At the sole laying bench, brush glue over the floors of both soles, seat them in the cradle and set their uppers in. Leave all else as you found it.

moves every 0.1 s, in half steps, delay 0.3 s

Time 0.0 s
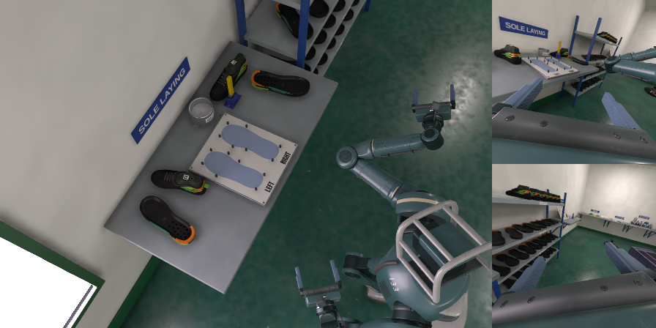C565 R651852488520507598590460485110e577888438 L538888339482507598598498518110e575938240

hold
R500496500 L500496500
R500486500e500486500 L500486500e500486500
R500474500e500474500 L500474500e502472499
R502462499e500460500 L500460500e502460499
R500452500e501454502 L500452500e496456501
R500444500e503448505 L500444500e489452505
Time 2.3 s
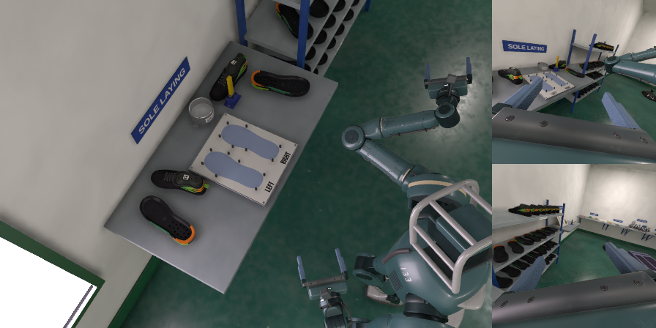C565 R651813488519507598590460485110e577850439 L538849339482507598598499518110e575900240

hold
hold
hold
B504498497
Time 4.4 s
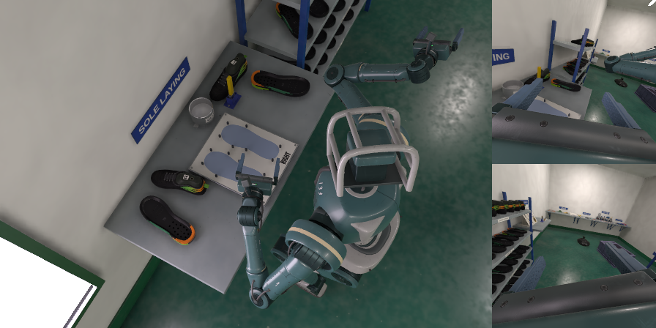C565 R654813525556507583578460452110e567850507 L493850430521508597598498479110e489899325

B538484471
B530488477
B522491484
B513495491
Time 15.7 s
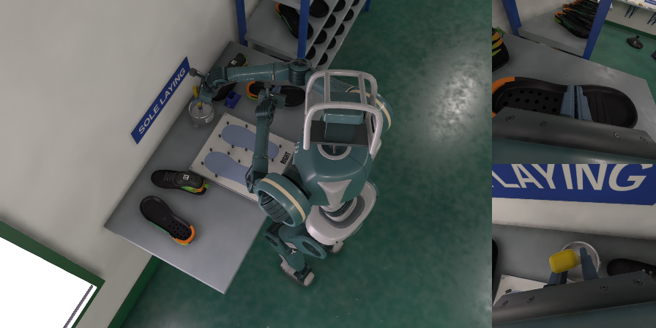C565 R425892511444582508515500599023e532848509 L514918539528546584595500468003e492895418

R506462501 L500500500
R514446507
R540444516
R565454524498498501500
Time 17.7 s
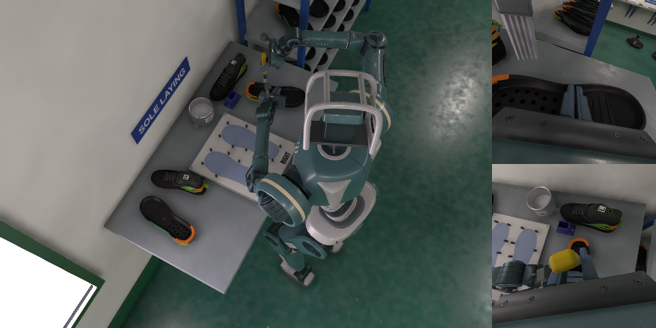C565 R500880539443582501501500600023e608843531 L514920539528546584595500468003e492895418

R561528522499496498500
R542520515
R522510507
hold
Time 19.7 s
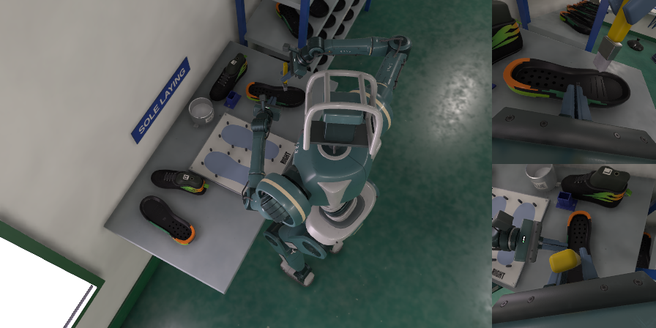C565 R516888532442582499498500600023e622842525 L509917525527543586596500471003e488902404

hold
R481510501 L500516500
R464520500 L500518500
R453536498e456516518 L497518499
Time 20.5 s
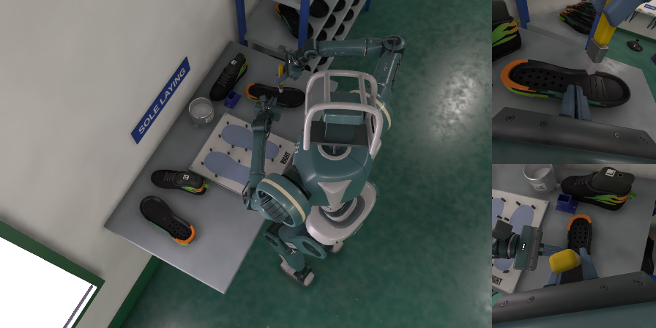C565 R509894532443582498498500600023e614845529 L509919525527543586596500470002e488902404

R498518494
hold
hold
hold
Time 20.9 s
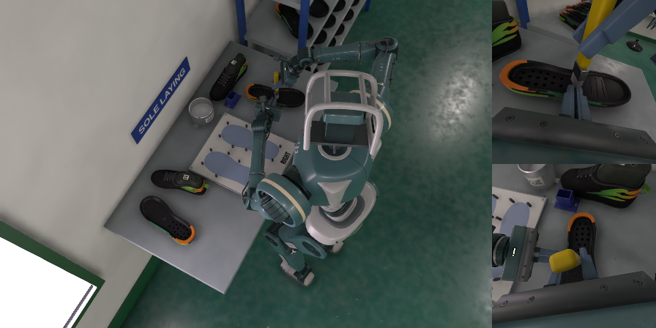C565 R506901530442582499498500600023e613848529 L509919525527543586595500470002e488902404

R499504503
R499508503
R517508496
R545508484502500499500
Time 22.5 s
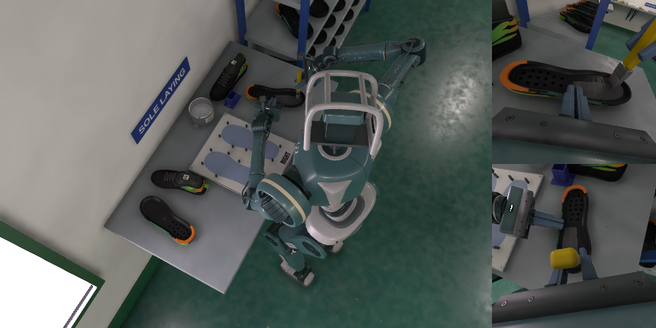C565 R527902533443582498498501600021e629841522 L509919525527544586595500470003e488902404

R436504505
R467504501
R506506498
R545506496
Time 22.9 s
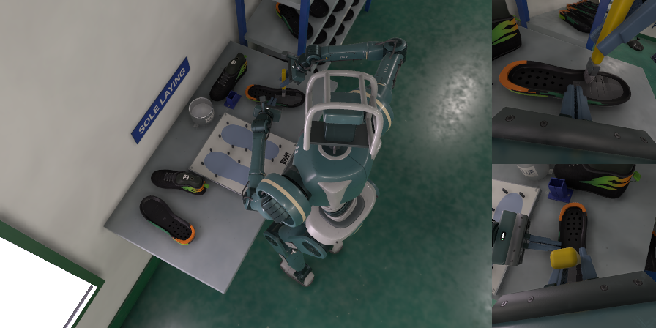C565 R511902535443582499498500600021e615848528 L509919525527544586596500470002e488902404

R573506494
R584506492
R584502489
R585500486
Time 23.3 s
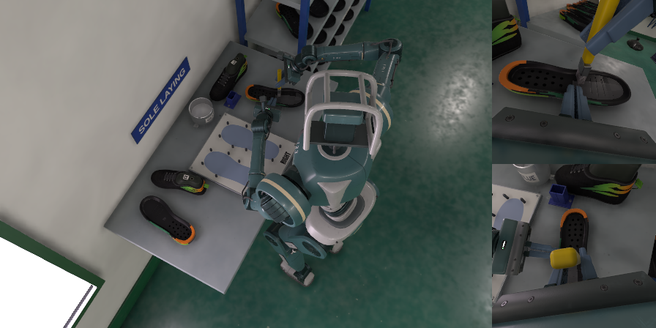C565 R514902534442581499498499600021e622845525 L509919525527544586595500470002e488902404

R560502474
R521508452
R477512452
R444514475
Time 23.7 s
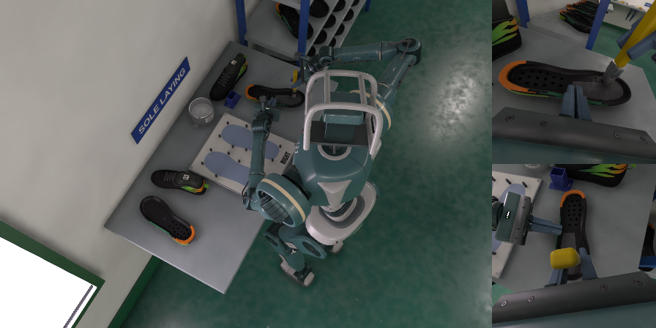C565 R530901532441581500498499600021e635837518 L509919525527544586595500470003e488902404

R425512500 L500514500
R420506513
R421502519
R423502526
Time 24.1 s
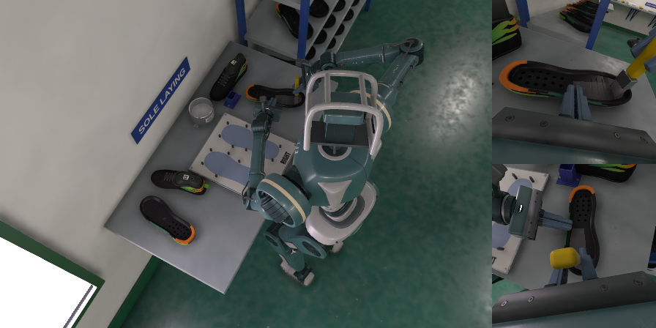C565 R524902525443582499498500600021e627843522 L509919525527544586596500470003e488902404

R442504525
R468504514
R507504500
R547504490
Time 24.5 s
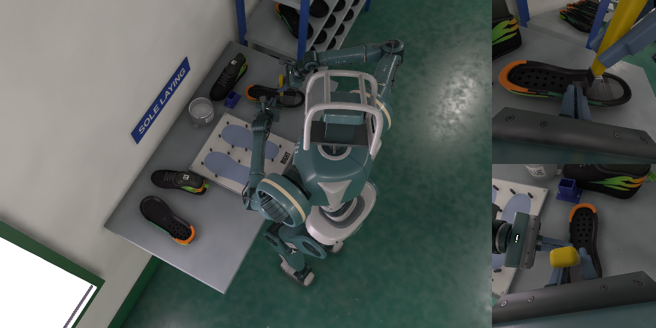C565 R508902529443582499498500600021e614850528 L509919525526544586596500470003e488902404

R573504487
R583506487
R581504488
R581500484
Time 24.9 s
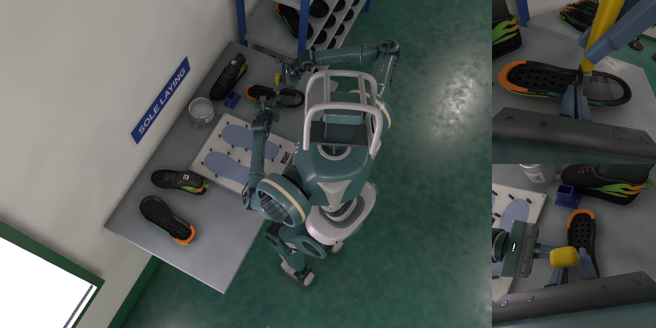C565 R512902529442582499498500600021e620847526 L509919525527544586596500470003e488902404

R569500499
R548506528
R508510540
R464512529
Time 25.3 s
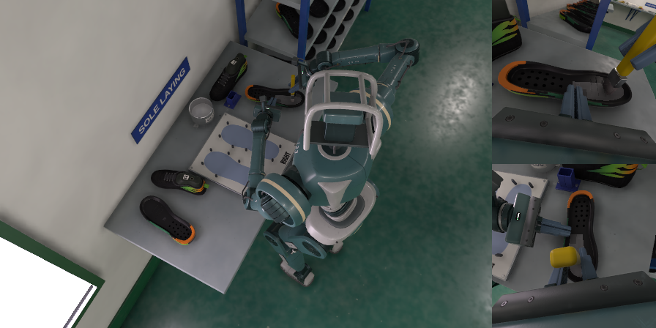C565 R528901526442581499498499600021e634838519 L508919525526544586596500470003e488902404

R432510514
R420506506
R421504508
R419504512
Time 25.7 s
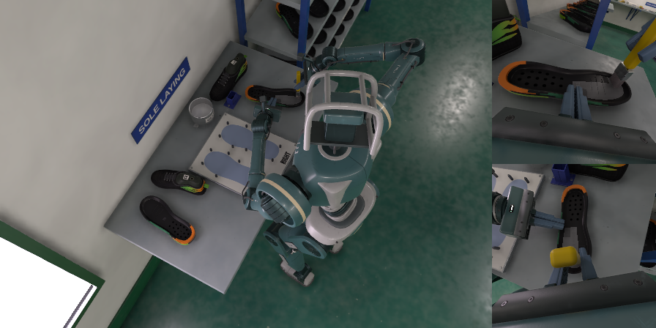C565 R524902532443582499498500600021e628842522 L509919525526544586596500470003e488902404

R435504510
R465504505
R492504503
hold
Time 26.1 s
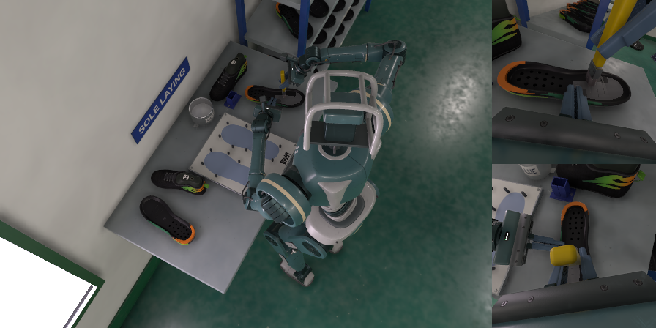C565 R509902533443582499498500600021e615851527 L509919525526544586596500470002e488902404

hold
R500482500
R497460499
R475436495
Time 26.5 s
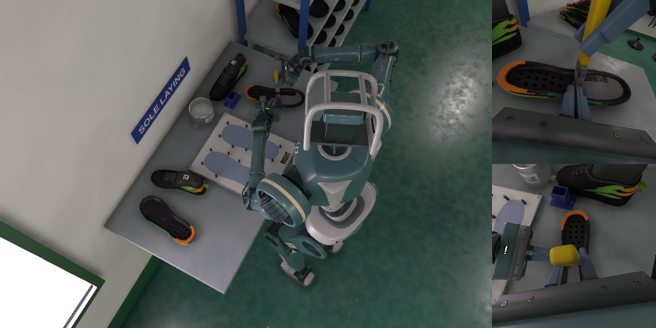C565 R507902533443582499498500600021e614851528 L509919525526544586596500470002e488902404

R448428487500502500500
R423436482500506500500
R411452478500506500500
R402462477500506500500
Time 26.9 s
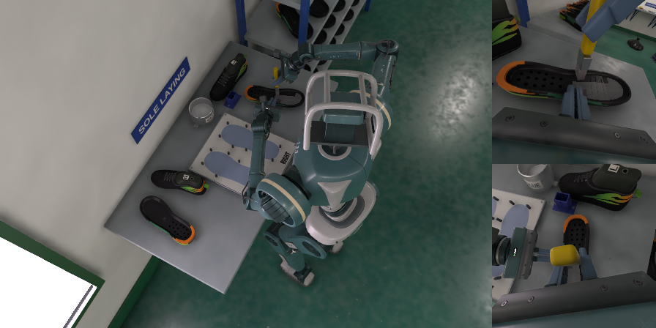C565 R504893532443582499498500600021e609850529 L509919525526544586596500470003e488902404

R399470476501506502500
R398478475501508502500
R397484473500508500500e395492494
R397490473500506500500
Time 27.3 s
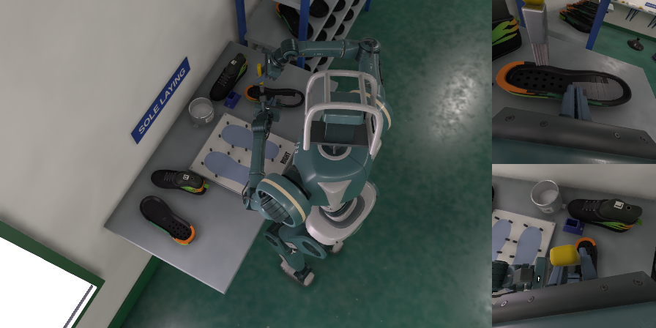C565 R485883527443582501502500600021e588852532 L509919525527544586596500470003e488902404

R398492475501506502500
R397496473499506503500
R397496476498508501500
R394496475500508500500
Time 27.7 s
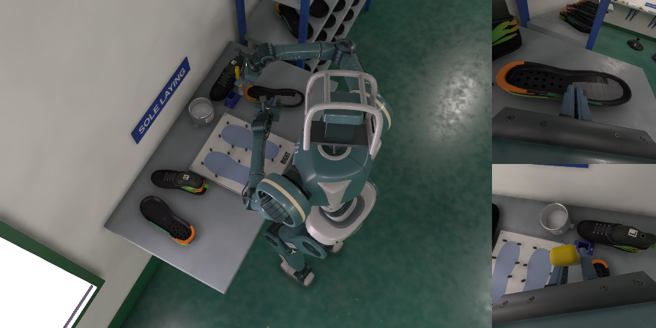C565 R461879521443582505507500600021e565850530 L509919525527544586596500470003e488902404

R398498475501506502500
R405514477501506502500
R418536483
R443562488501502502500
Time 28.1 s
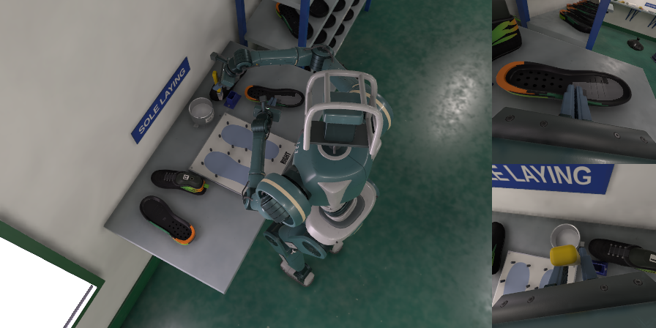C565 R442878515444582507512500599021e544848520 L509919525527544586596500470003e488902404

R469580494
R486584500
R490574500
R493556500
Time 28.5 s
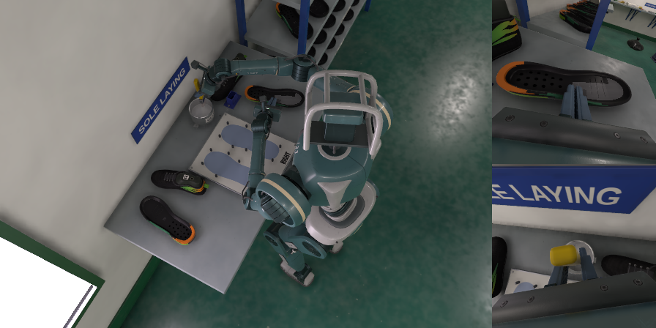C565 R428887511444582509514500599021e533850510 L509919525527544586596500470003e488902404

R496540501
R498520501
hold
hold
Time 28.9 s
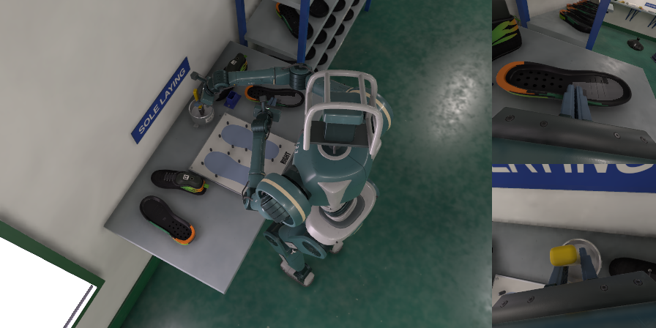C565 R425901511443582509515500599021e532856507 L509919525527544586596500470003e488902404

hold
hold
hold
R499502503
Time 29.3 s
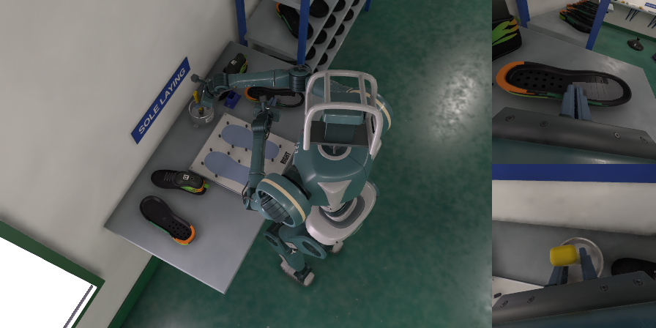C565 R425902511443582509515500599021e532856507 L509919525527544586596500470003e488902404

hold
hold
hold
R498482501
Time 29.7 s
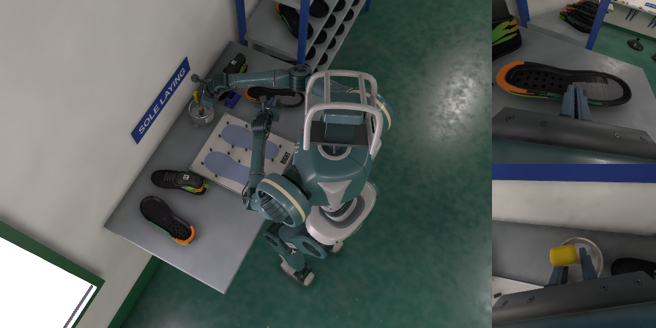C565 R425902511443582509515500599021e532856507 L509919525527544586596500470003e488902404

R498466501
R499462503
R501474502
R500478500
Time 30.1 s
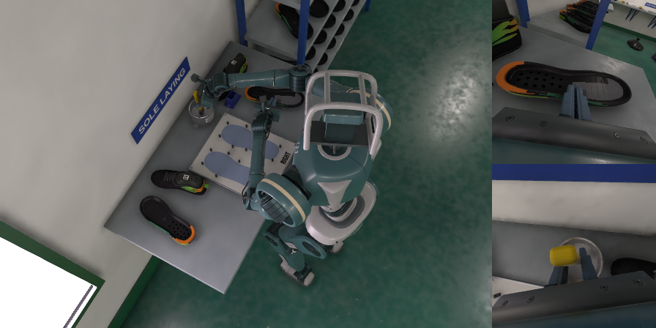C565 R425900511443582509515500599021e532854508 L509919525527544586596500470003e488902404

R498478501
R498478501
R498480501
R500478500
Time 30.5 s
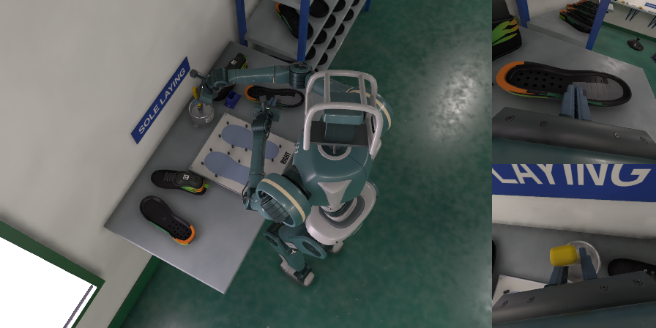C565 R425894511443582509515500599021e532852508 L509919525527544586596500470003e488902404

R501476502
R504464502
R511454505
R534456511
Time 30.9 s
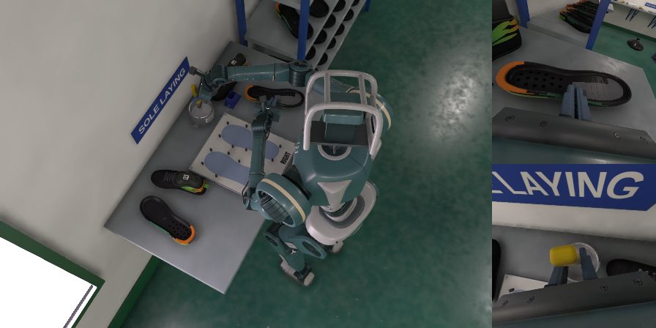C565 R425889511443582509514500599021e532850509 L509919525527544586596500470003e488902404

R561466519498498501500
R585484525498494501500
R597498526498492501500
R604504529499492503500
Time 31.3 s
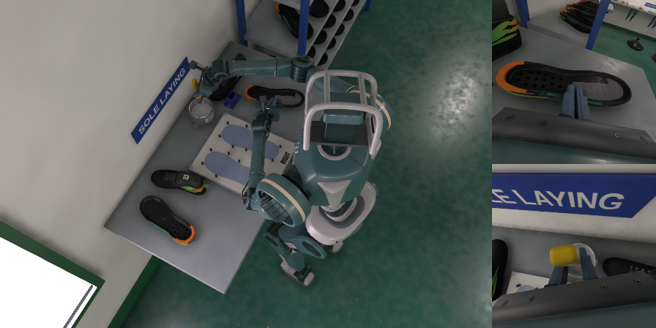C565 R432880513443581508514500599021e538847516 L509919525527544586596500470003e488902404

R606504527499492503500
R604506529498492501500
R604506529498492501500
R604508529498492501500
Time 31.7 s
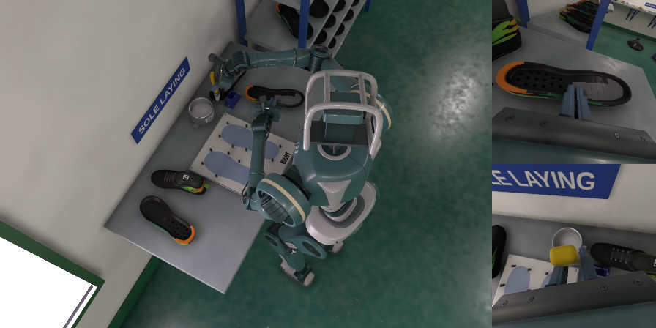C565 R453879519440580505509500600021e559850527 L509919525527544586596500470003e488902404

R603512527498492501500
R603520527498494501500
R602528525499494503500
R597534526499492503500
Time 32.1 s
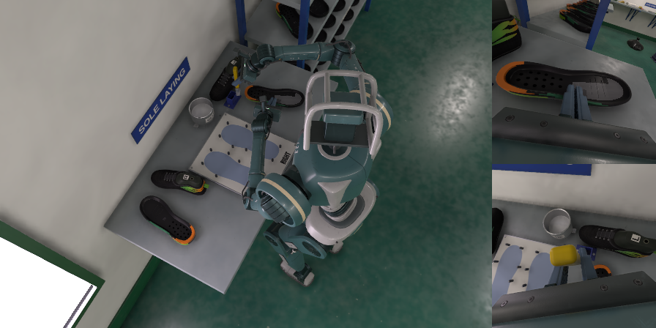C565 R472880524439579502504500600021e582852532 L509919525527544586596500470003e488902404

R594544525498492501500
R573554518500494500500
R551564511500496500500
R526564502
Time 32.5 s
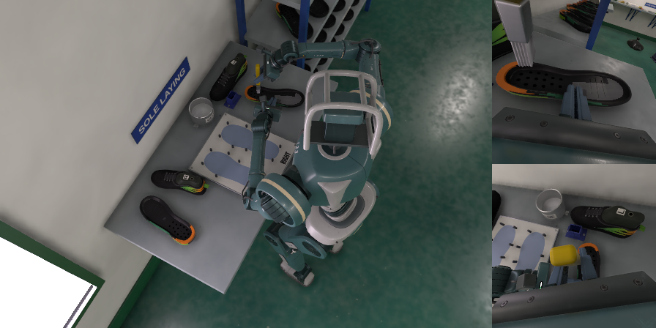C565 R493886529437578499499500600021e605851530 L509919525527544586596500470003e488902404

R508554497
R498538494
R498522497
R498512497
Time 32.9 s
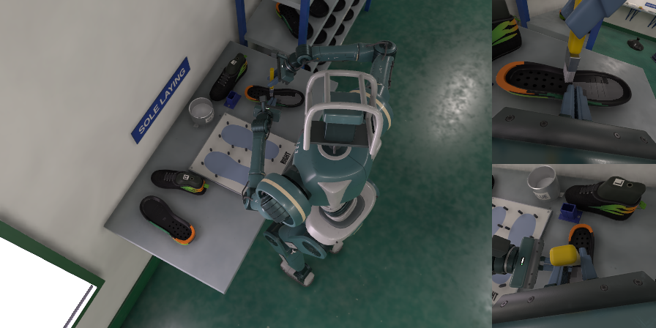C565 R502899531437578498497501600021e612853528 L509919525527544586596500470003e488902404

R499506498
hold
hold
R499504498
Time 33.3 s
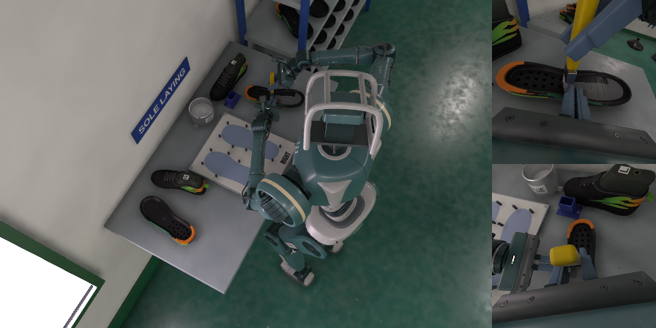C565 R502902530437578498497500600021e612854528 L509919525527544586596500470003e488902404

R499506498
R481508501
R450506505
R425506510
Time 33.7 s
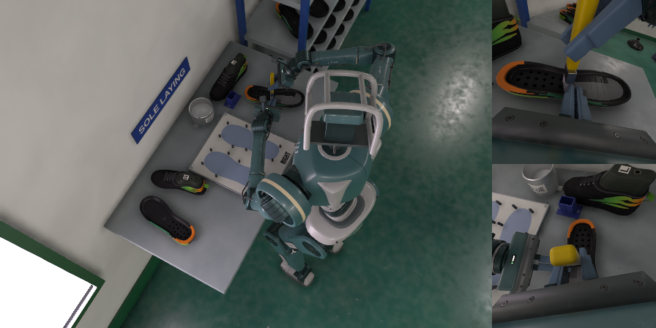C565 R502902530437578498497500600021e612854528 L509919525527544586596500470003e488902404

R419506516
R421506519
R421506519
R442508525
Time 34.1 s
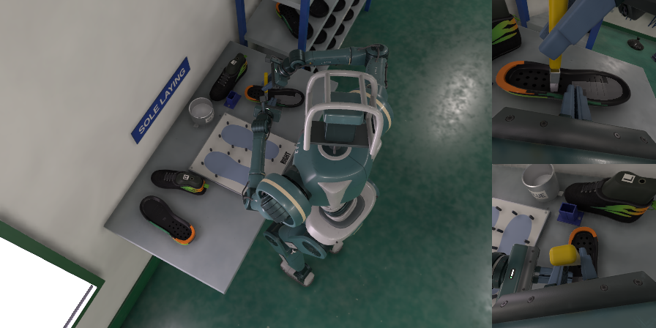C565 R492902531438578497497501600021e599858529 L509919525527544586596500470002e488902404

R480508538
R522506536
R556506515
R575506490
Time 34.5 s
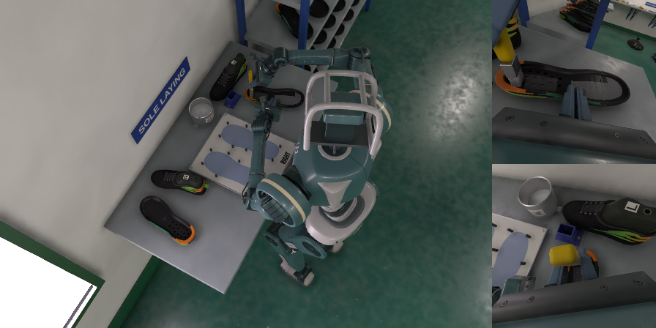C565 R478902536437578497496501600021e588860530 L509920525527544586596500470002e488902404

R579506478
R579506478
R579506481
R563506486
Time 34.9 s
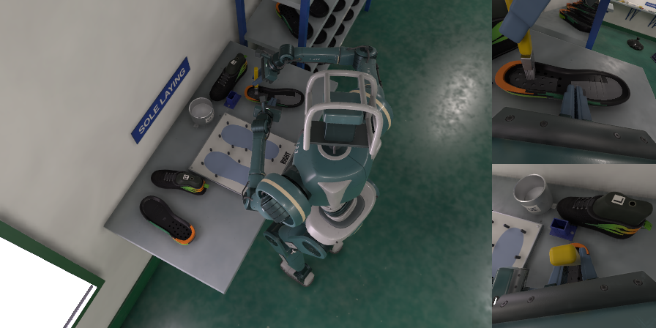C565 R489902537436577498497500600021e601858529 L509919525527544586595500470002e488902404

R534506494
R495506503
R457506512
R429506519
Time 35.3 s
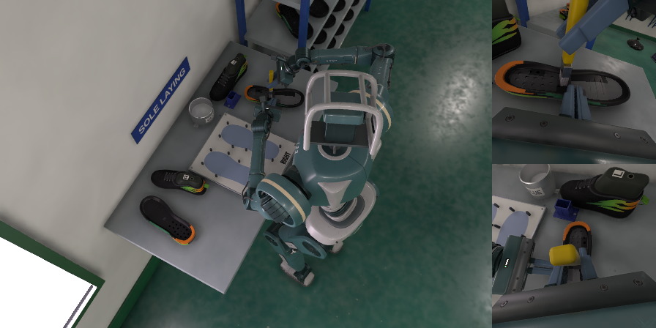C565 R503902533436577498497500600021e613854527 L509919525527544586595500470002e488902404

R421506522
R422506524 L498512501
R422508524
R432508507
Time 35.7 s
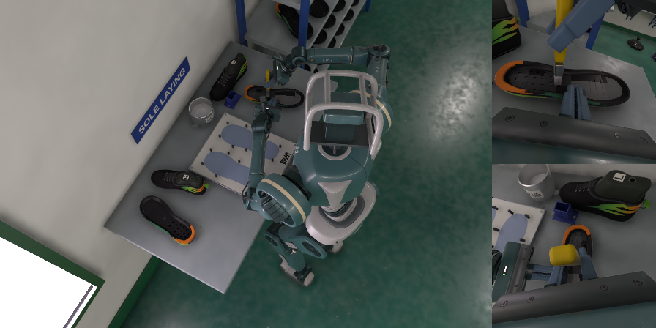C565 R494902535438578497497501600021e601858529 L509920525527544586596500470002e488902404

R455508480
R494508466
R539508471
R570508482
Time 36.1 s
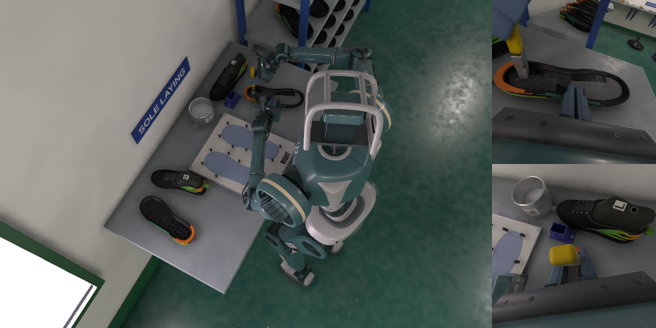C565 R479902538437578498497500600021e588861529 L509920525527544586596500470002e488902404

R582508486
R582508486
R584506489
R568506493
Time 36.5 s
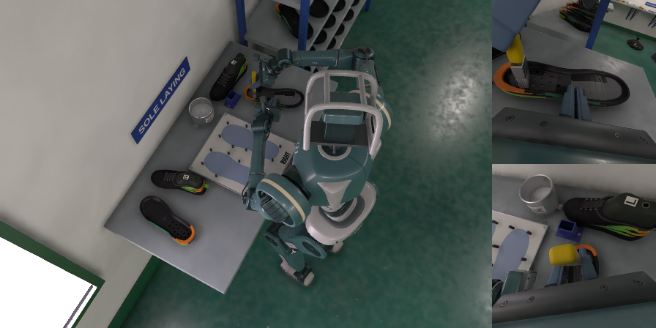C565 R487902532436577498497500600021e599860529 L509920525527544586595500470002e488902404

R539506497
R497506502
R458506506
R429506512
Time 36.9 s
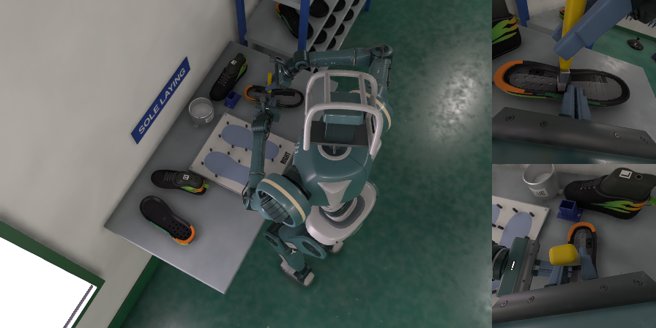C565 R502902530436577498497500600021e612855527 L509920525527544586595500470002e488902404

R421506519
R421506519
R419506516
R439508517
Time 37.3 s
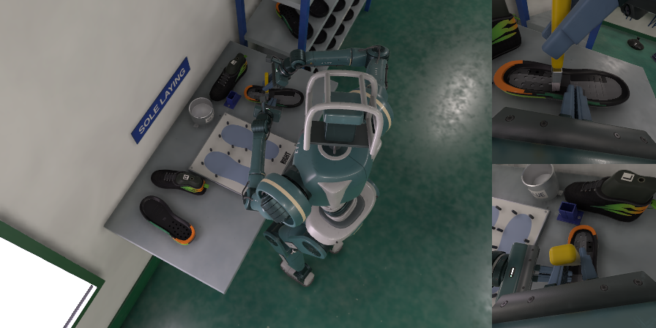C565 R492902531438578497497501600021e600860529 L509920525527544586596500470002e488902404

R471508529
R515508529
R551508511
R575508490
